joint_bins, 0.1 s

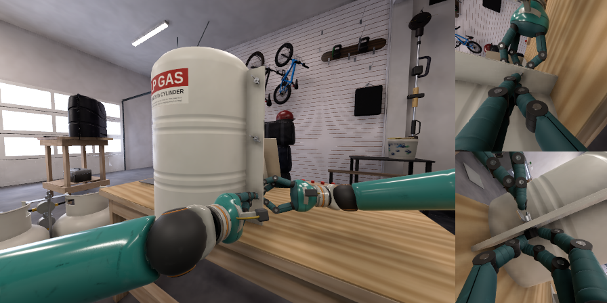R joints 70 64 -53 72 -1 56 84, 612 -162 704, 25 97 0, 35 -9 93, 0, tips 0 -13 145, 12 17 146, -12 -9 141. L joints 69 32 -61 111 -24 -48 83, 547 -110 692, 78 -60 -19, -29 -9 -95, 0, tips 0 -22 143, 12 -24 157, -12 -25 157. Torso joints 264. Base. Head -6 3. Camera 174 -10 856, 99 -11 -5, -11 -99 0

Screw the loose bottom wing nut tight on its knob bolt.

128 128 128 128 128 128 128 0 128 128 128 128 128 128 128 128 128 119 122 139 127 133 138 147 0 128 128 128 128 128 128 128 128 128 128 128 128 128 128 128
